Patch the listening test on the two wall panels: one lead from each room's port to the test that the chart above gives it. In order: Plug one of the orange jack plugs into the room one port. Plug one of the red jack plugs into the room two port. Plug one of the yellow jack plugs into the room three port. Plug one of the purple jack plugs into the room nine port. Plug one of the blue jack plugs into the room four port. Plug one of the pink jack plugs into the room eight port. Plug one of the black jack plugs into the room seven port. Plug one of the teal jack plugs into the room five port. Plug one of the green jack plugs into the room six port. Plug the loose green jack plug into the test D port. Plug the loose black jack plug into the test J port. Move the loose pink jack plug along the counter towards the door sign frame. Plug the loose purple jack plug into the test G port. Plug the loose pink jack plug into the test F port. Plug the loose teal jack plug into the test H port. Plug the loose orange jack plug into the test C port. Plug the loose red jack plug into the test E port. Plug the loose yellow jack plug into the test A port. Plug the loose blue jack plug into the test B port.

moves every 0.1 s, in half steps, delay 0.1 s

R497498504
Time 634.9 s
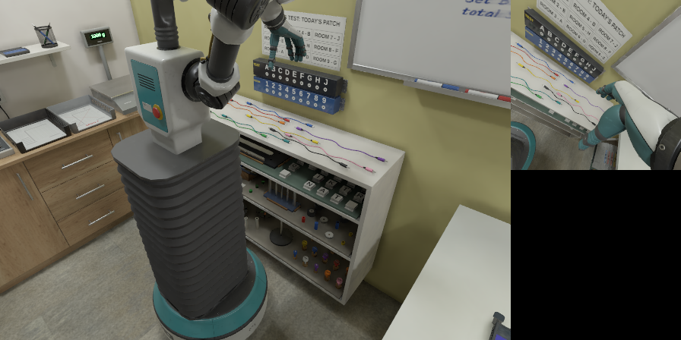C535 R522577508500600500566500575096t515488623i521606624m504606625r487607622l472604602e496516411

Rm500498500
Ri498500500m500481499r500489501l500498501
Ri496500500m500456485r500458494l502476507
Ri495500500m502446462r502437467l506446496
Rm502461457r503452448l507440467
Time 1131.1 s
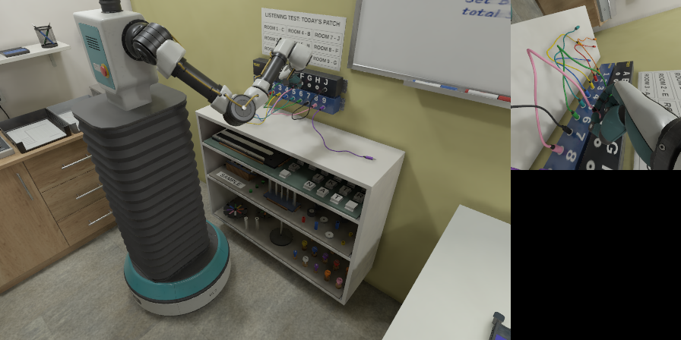C535 R539628579542582540425506566001t517536606i519558608m506545563r490543555l478542550e484614498

R516494516497504504500
R514494516
R509496511
R505496509
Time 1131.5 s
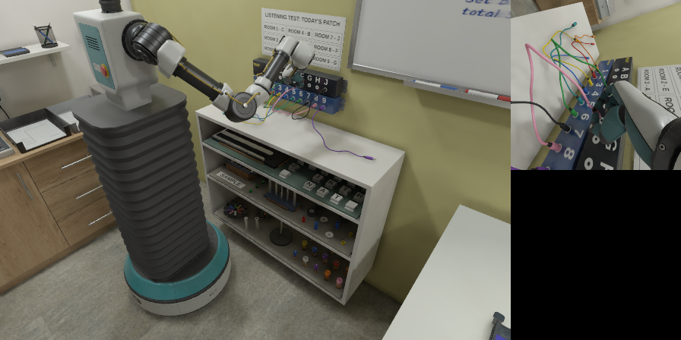C535 R542627581541583539426505567001t517536606i519558608m506545563r490543555l478542550e485614504

R503496506
hold
R500496502
hold
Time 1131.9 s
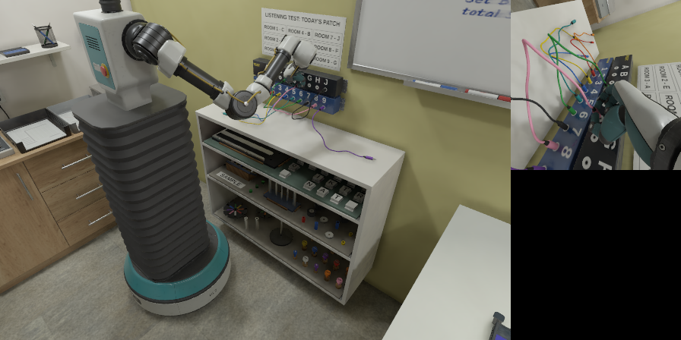C535 R544627582541583538426505567001t517536606i519558608m506545563r490543555l478542550e485613507

R498496502
hold
Rt501510495i501490494
Rt501509495i501491494
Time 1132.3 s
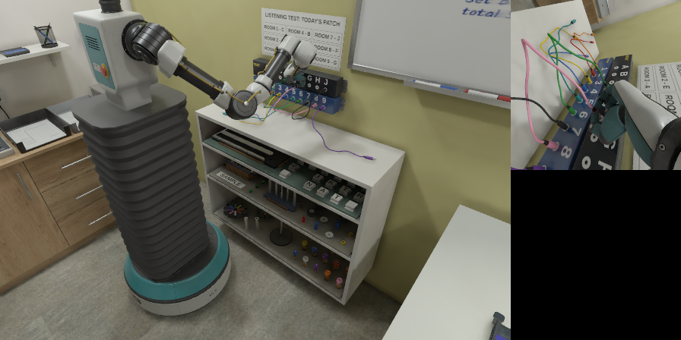C535 R544627582541583538426505567001t517536606i519558608m506545563r490543555l478542550e485613507

Rt501511494i502489493
R496496499502502498500t502511494
R496496499503504496500t501509496i502491495
Rt501507496i502492495m500500499
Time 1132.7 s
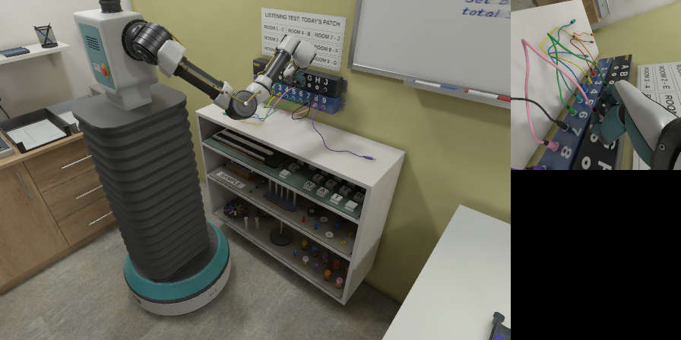C535 R544627583542582539427505568001t517535606i518558608m506545563r490543555l478542550e485613506

R498496500502502498500t501506497i501493496
R498496500505500497500i501494496
hold
R500496500503500496500t501506497m500500501
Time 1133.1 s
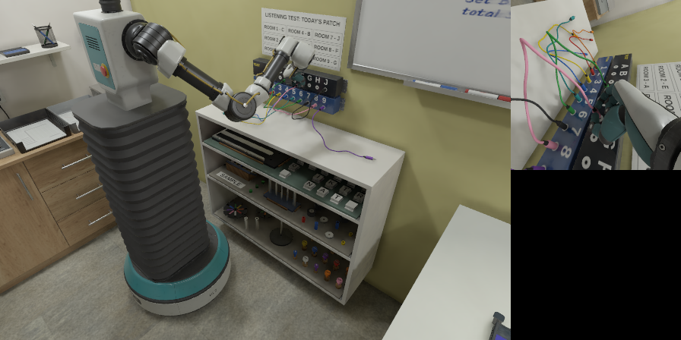C535 R544627583544581540428505569001t517535606i518558608m506545562r490543555l478542550e484614504

hold
R502496502502500498500
R503496505t501508496i501492496
R503496506t501509495i502491495
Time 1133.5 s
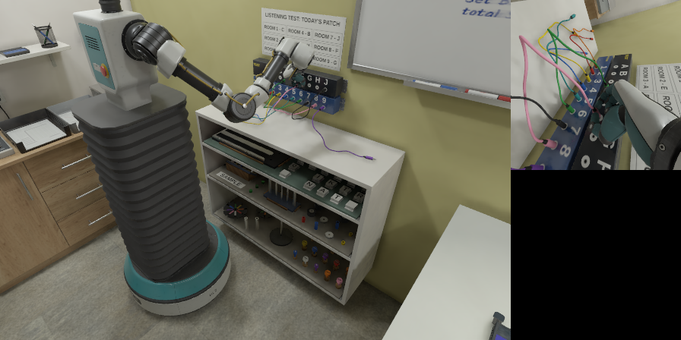C535 R544627583545579541427506569001t517535606i518558608m506545563r490543555l478542550e484614504

R503496508t501510495i502490495
Rt500511494i502489494
Rt501513493i502488493
hold
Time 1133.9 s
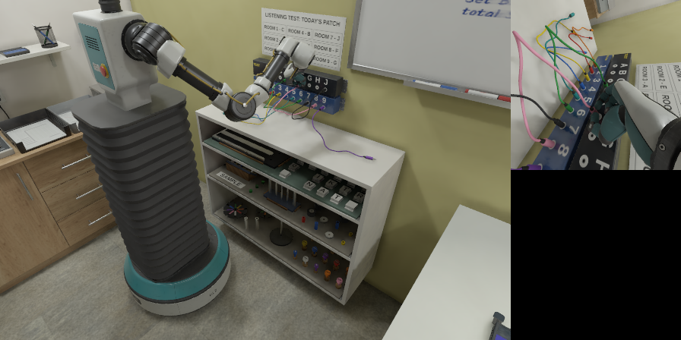C535 R545627584545579542427505569001t518536606i519557607m506545563r490543555l478542550e484614505

hold
hold
hold
R500494502
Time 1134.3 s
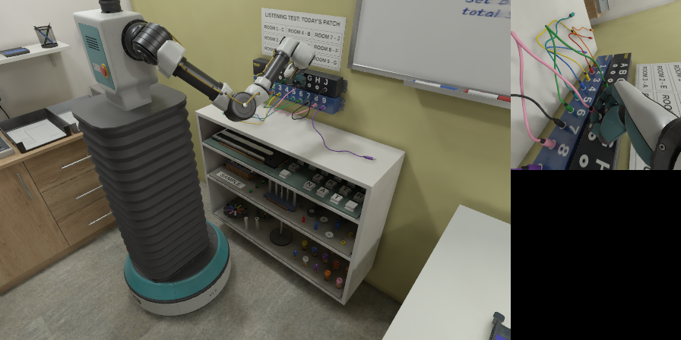C535 R545627584545579541427505569001t518536606i519557607m506545563r490543555l478542550e484614505

R498492502
R497492504
R497494504
R499494504
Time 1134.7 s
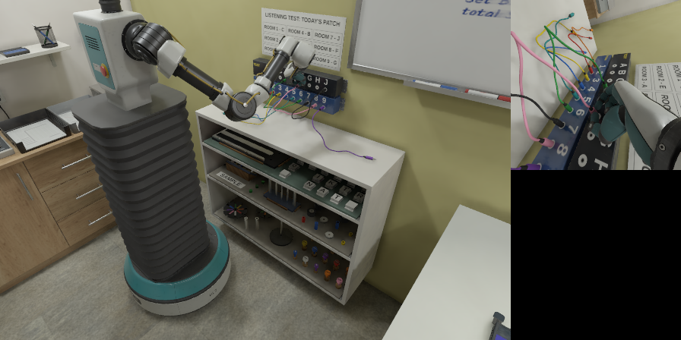C535 R545626584545579541427505569000t518536606i519557607m506545563r490543555l478542550e484614505

R502496502
R501498504
hold
R501496506
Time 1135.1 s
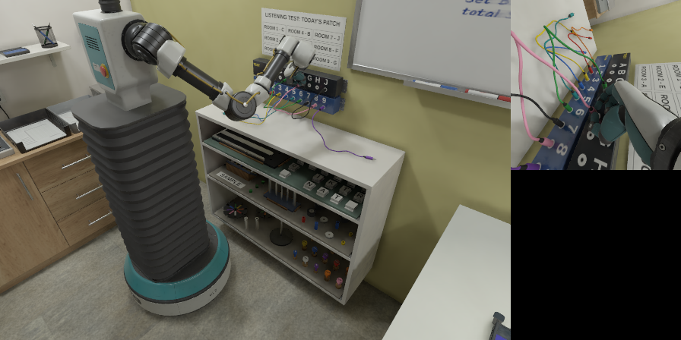C535 R545626584545579541427505569000t518536606i519557607m506545563r490543555l478542550e485614506

hold
hold
Rt501508496i501492497r500500501
Rt499500503i499499503m500498512r500497511l501497509
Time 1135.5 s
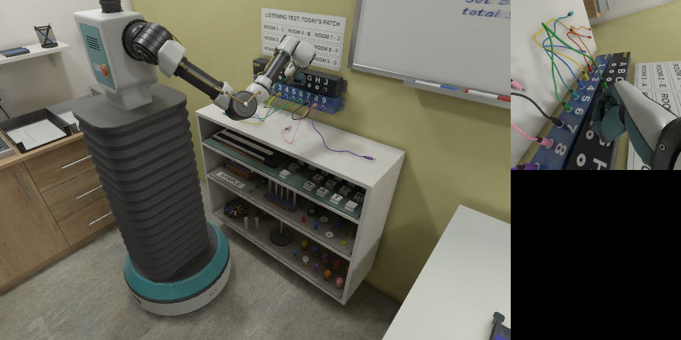C535 R546626585545579541427505569000t518541603i520552604m506545563r490543555l478542550e485614506

Rt499501503i499499503
Rt500503502
Rt501505497i501496497m500500501r500500501l500500501
Rt501508495i501492495m500500497r500500497l500500497
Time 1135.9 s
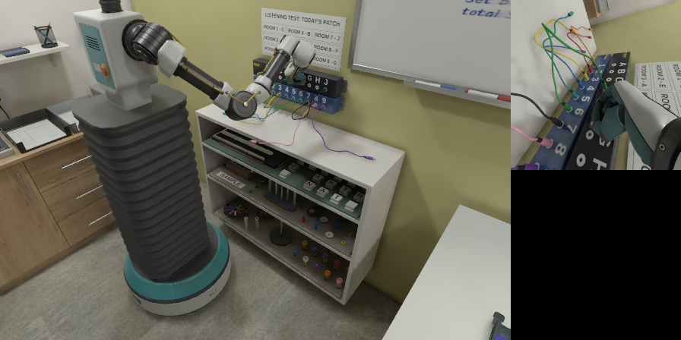C535 R545626584545579541428505569000t517541607i519552608m506543574r490540566l479539559e485614506

Rt500503498i500496498l501500497
Rt500502499m500500497r500500497
Rt501501499i501498499m500500497r500500497l500501498
Rm500500497r500501498
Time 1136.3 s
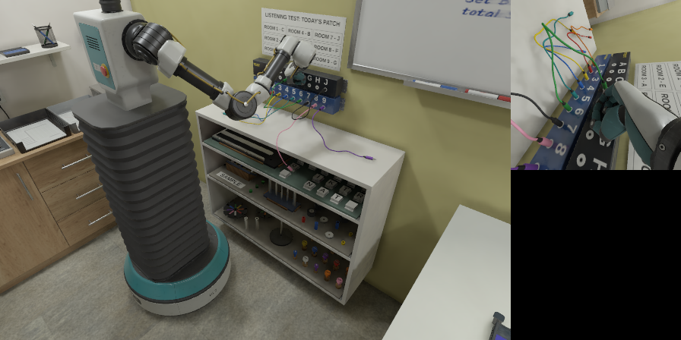C535 R545626584545579541428505569000t517541607i519552608m507543571r490540562l479539556e485614506

hold
Rt500502498
hold
hold
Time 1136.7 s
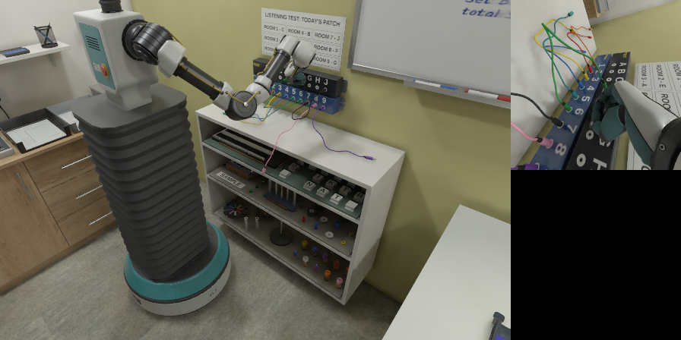C535 R545626584545579541428505569000t517540606i520551608m507543568r490541561l479540555e485614506

Ri500499499
hold
hold
hold
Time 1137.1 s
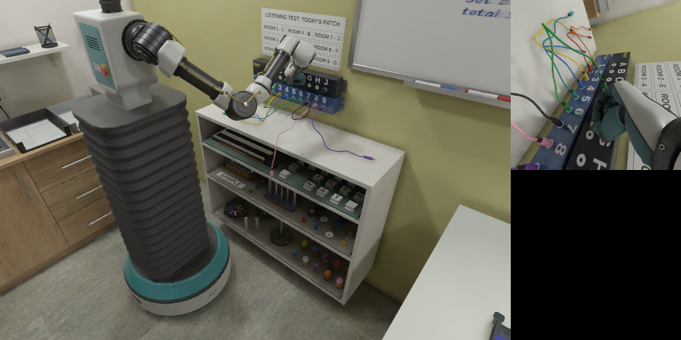C535 R545626584545579541428505569000t517540606i520552607m507543568r490541561l479540555e485614506

hold
hold
hold
hold
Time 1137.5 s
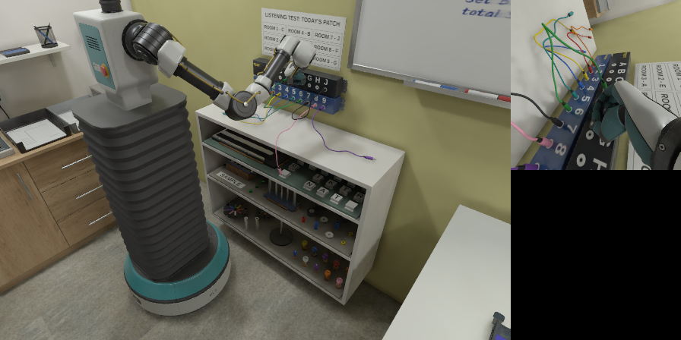C535 R545626584545579541428505569000t517540606i520552607m507543568r490541561l479540555e485614506

hold
hold
hold
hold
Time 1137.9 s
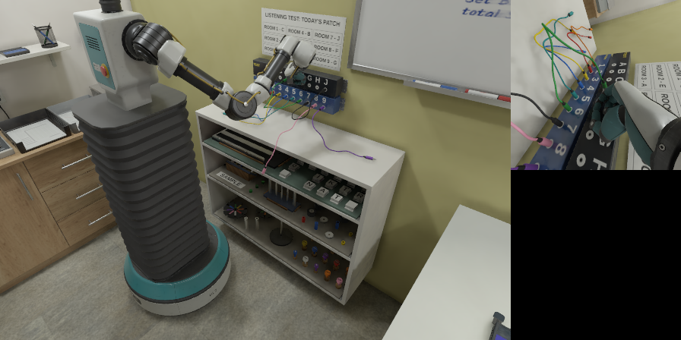C535 R545626584545579541428505569000t517540606i520552607m507543568r490541561l479540555e485614506

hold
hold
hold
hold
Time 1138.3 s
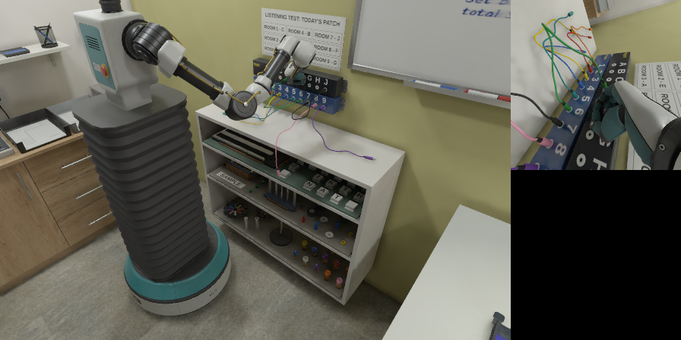C535 R545626584545579541428505569000t517540606i520552607m507543568r490541561l479540555e485614506

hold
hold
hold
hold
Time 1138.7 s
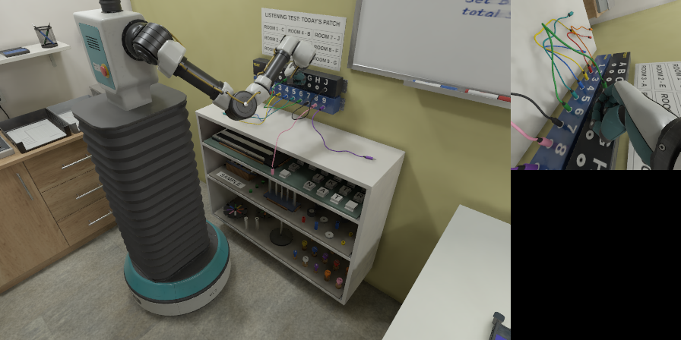C535 R545626584545579541428505569000t517540606i520552607m507543568r490541561l479540555e485614506

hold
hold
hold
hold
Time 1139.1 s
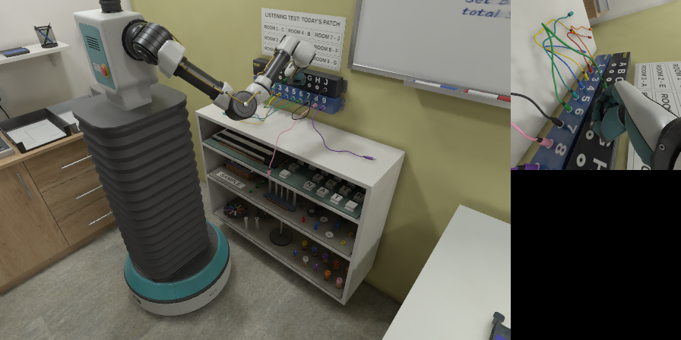C535 R545626584545579541428505569000t517540606i520552607m507543568r490541561l479540555e485614506

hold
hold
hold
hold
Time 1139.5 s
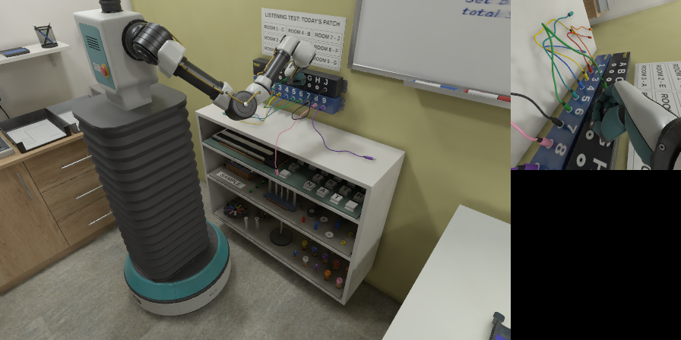C535 R545626584545579541428505569000t517540606i520552607m507543568r490541561l479540555e485614506

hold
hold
Rt500501499
hold
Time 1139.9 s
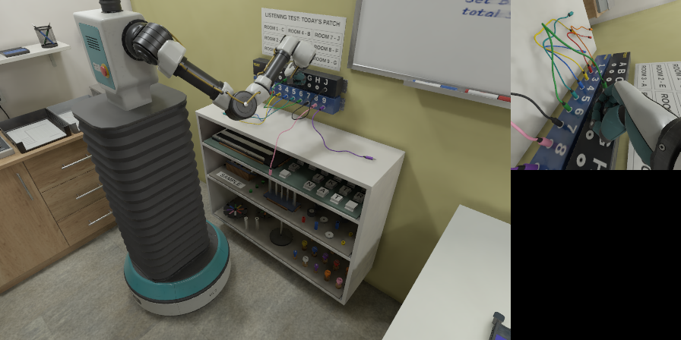C535 R545626584545579541428505569000t517540606i520552607m507543568r490541561l479540555e485614506

hold
hold
hold
hold
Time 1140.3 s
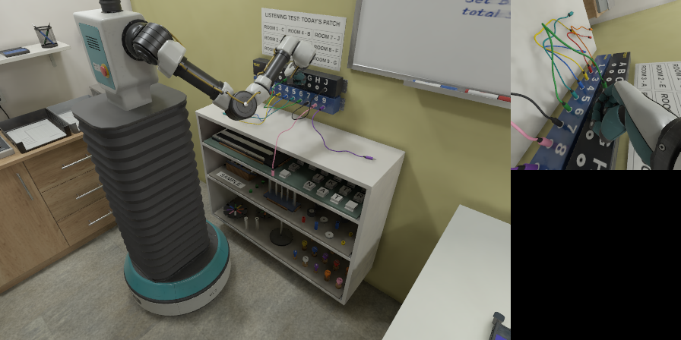C535 R545626584545579541428505569000t517540606i520552607m507543568r490541561l479540555e485614506

Rt500502499
hold
hold
hold
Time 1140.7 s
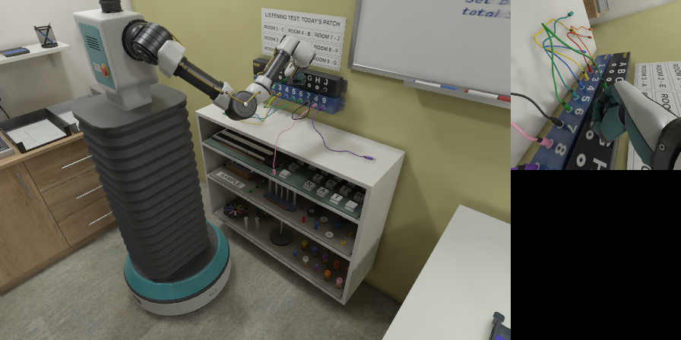C535 R545626584545579541428505569000t517540606i520552607m507543568r490541561l479540555e485614506

hold
hold
hold
hold
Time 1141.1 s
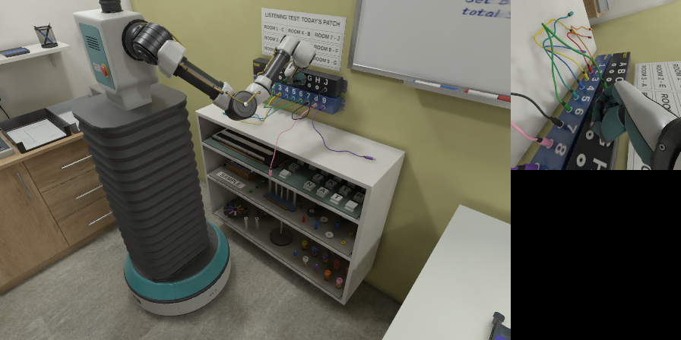C535 R545626584545579541428505569000t517540606i520552607m507543568r490541561l479540555e485614506

hold
hold
hold
hold
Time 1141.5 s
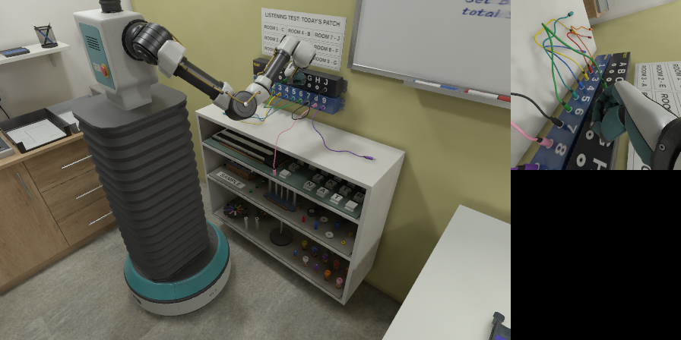C535 R545626584545579541428505569000t517540606i520552607m507543568r490541561l479540555e485614506

Rt501503499i500498499
hold
hold
hold
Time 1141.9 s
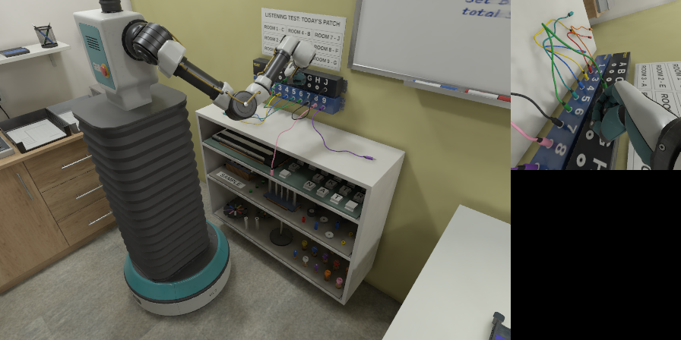C535 R545626584545579541428505569000t517540606i520552607m507543568r490541561l479540555e485614506

Rt500502499
hold
hold
hold
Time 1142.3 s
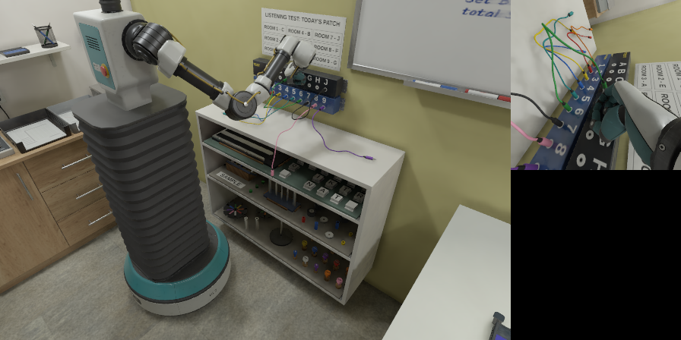C535 R545626584545579541428505569000t517540606i520552607m507543568r490541561l479540555e485614506

hold
hold
Ri500499499
hold
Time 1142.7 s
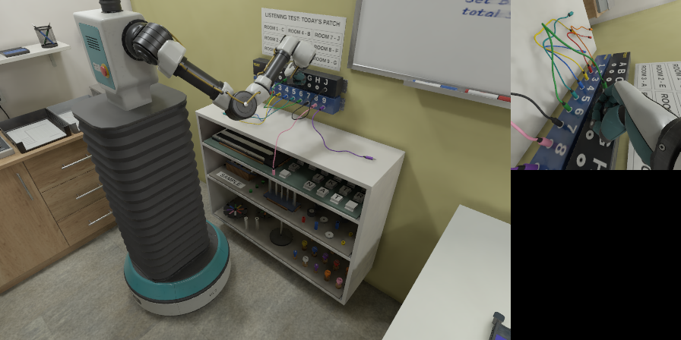C535 R545626584545579541428505569000t517540606i520552607m507543568r490541561l479540555e485614506

Rt500501499
hold
hold
hold
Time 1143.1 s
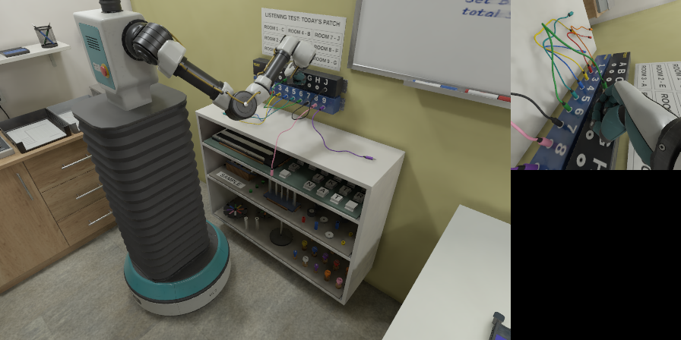C535 R545626584545579541428505569000t517540606i519552607m507543568r490541561l479540555e485614506

hold
hold
hold
hold
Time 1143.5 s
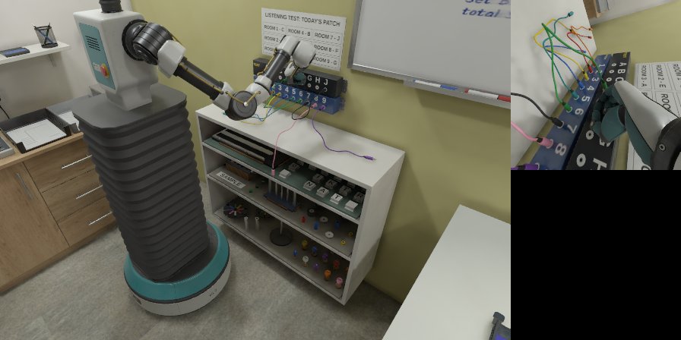C535 R545626584545579541428505569000t517540605i519552607m507543568r490541561l479540555e485614506

hold
hold
hold
Rt501502500
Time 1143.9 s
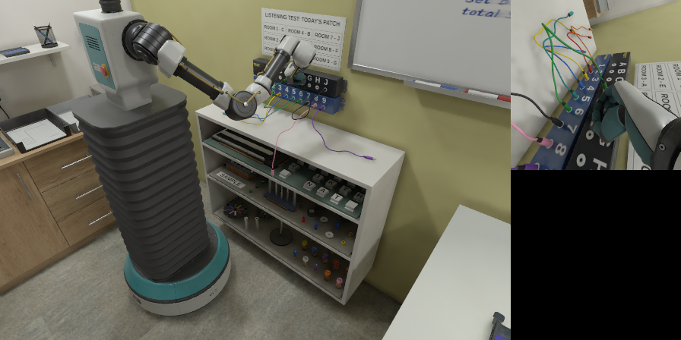C535 R545626584545579541428505569000t517540605i519552607m507543568r490541561l479540555e485614506

hold
R497494495
R501484478496500497500t500498500i500502501m500500502r500500501l500500501
R508474459493502495500t500492502i499509501m500499503r500500502l501499503
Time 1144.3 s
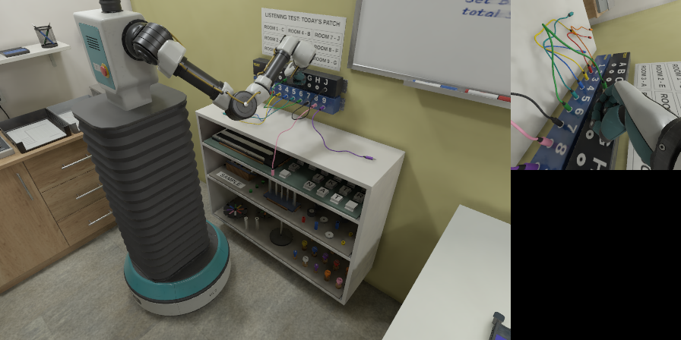C535 R545625584545579541428506569000t517540606i519552607m507543568r490541561l478540555e485614506

R516468440491506493500t500489502i499512501m500499504l501498503
R529466423489512490500i498509500r500500502l500499503
R550470412489520490500t500496499i499504500m500501503r500500502l500500502
R569480407491528489500r500500502
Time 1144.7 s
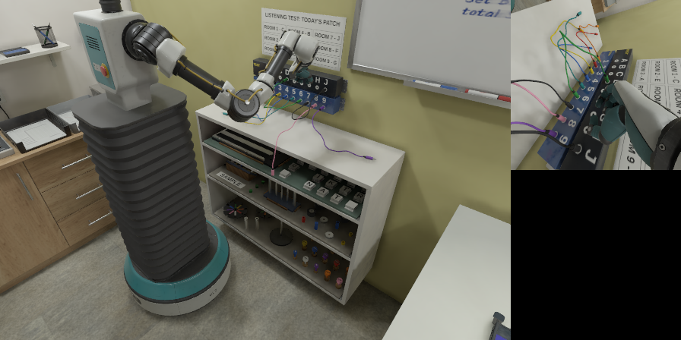C535 R551619569552579532433515573008t517530608i518564608m507542572r490541563l479538558e488609495

R582494406493534489500t500500499r500500502
R585510411497538490500t500501500i500499500
R584532419501542492500
R575558426505544493500
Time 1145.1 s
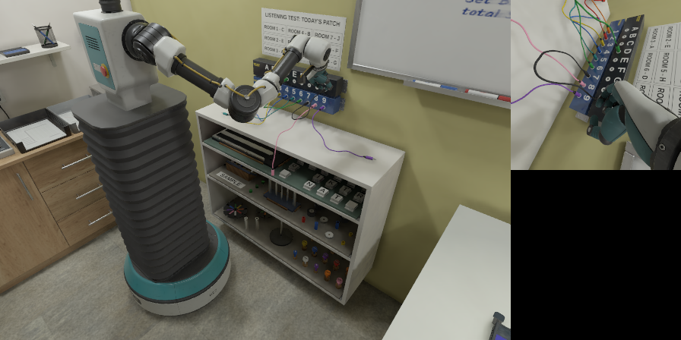C535 R570620549564576514455522587008t517530607i518564608m507543574r490541566l479539559e490601482

R555588441512544498500
R532606456518542502500
R511608467521540507500
R498600473523536509500
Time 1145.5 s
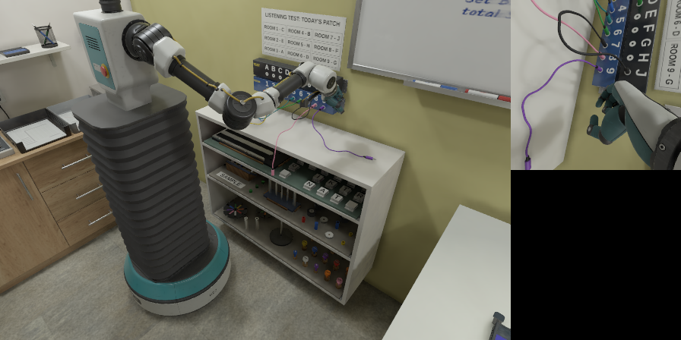C535 R581639536566575501485512598008t517531607i518564608m507543574r490541566l479539559e486604476

R491582479521528509500
R490562483517522506500
R493534491510514503500
hold
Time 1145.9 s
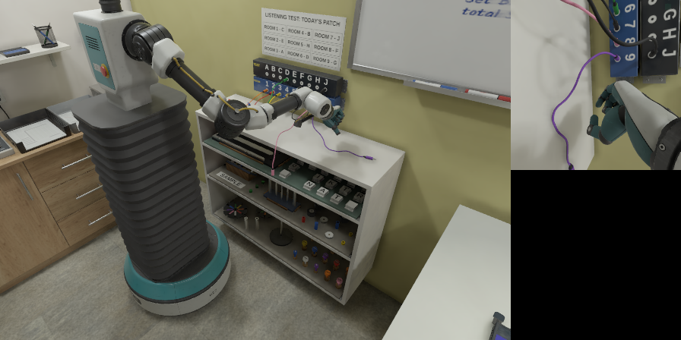C535 R580656531561579499504498600008t517531607i518564608m507543574r490541566l479539559e480610474

hold
hold
B500496500
B500488500
B500479500
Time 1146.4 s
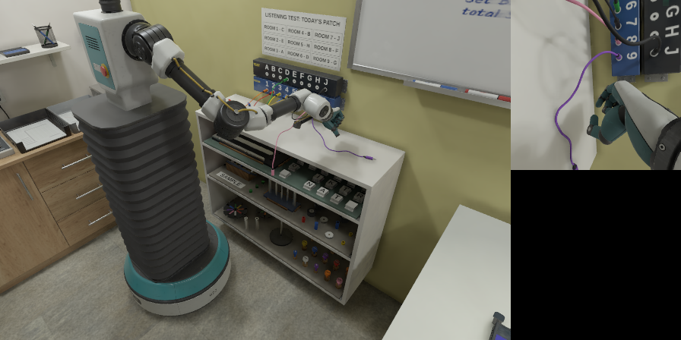C535 R580656531561579498505498600008t517531607i518564608m507543574r490541566l479539559e480610473

B500476499
B500482499
hold
hold
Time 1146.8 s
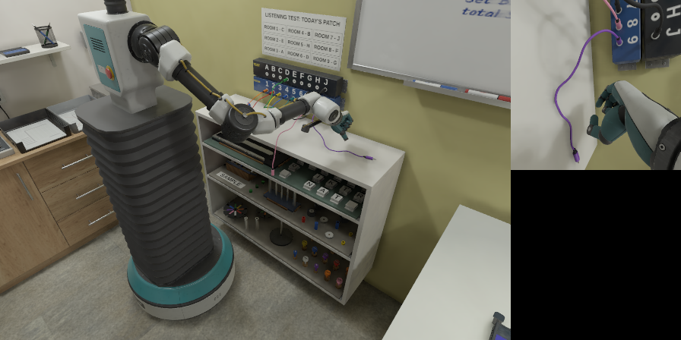C535 R588658524560580499506497600008t517531607i518564608m507543574r490541566l479539559e487610468

hold
hold
hold
hold
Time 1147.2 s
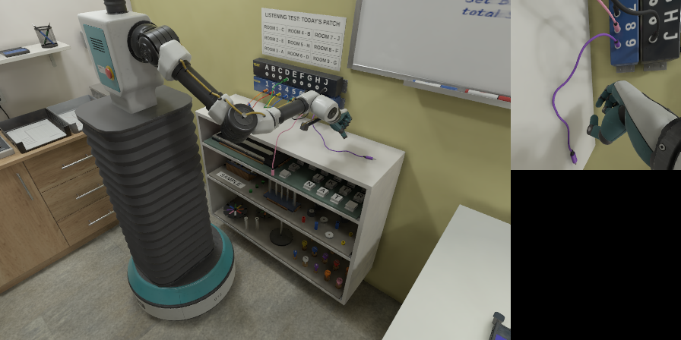C535 R586656526561579498505498600008t517531607i518564608m507543574r490541566l479539559e486610467

hold
hold
hold
hold
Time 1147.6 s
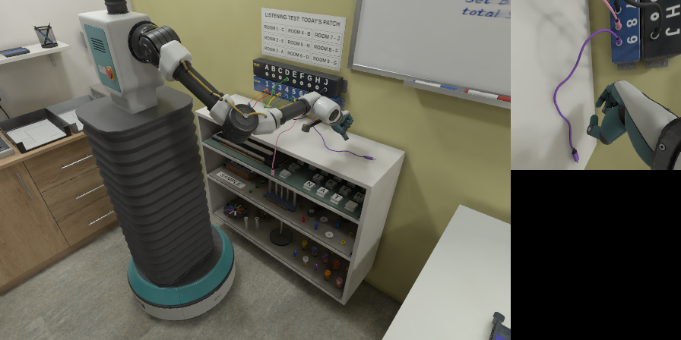C535 R588657524561579499506498600008t517531607i518564608m507543574r490541566l479539559e487610467

R511492491500506498500
R531492480502514498500
R545494468502520498500
R554498459502526498500
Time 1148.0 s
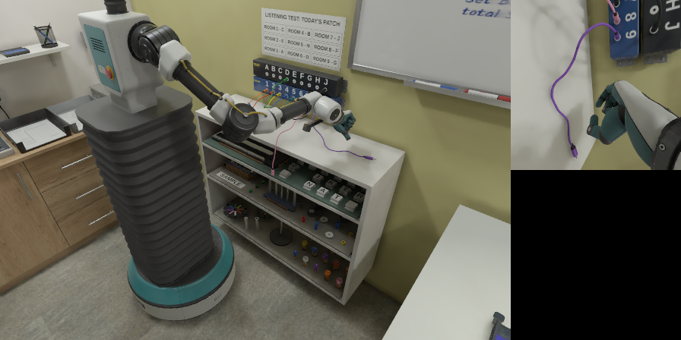C535 R591656522561579496510497599008t517531607i518564608m507543574r490541566l479539559e487610469

R555508453504532499500
R550520448504536501500
R537528453502534502500
R524530461499528504500
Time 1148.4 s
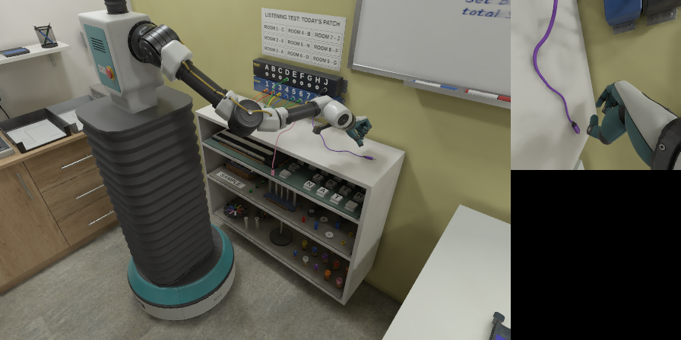C535 R603659512559579485532494594008t517531607i518564608m507543574r490541566l479539559e491610477

R511528475500518502500
R504522486500510500500
R499514496
R496506499
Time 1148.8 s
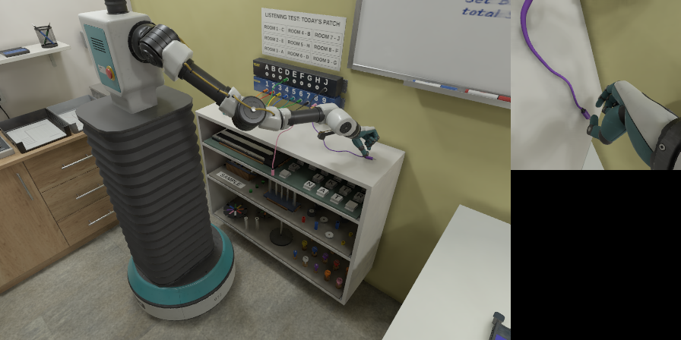C535 R606666505554581477546495589008t517531607i518564608m507543574r490541566l479539559e493610484

hold
hold
hold
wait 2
R494494499
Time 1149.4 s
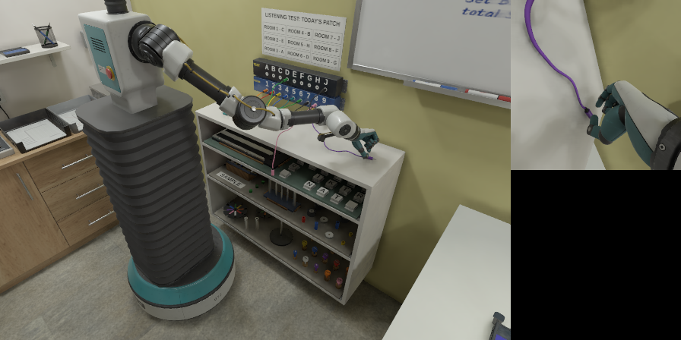C535 R607667505554581476546495589008t517531607i518564608m507543574r490541566l479539559e493610485

hold
hold
hold
R496506499
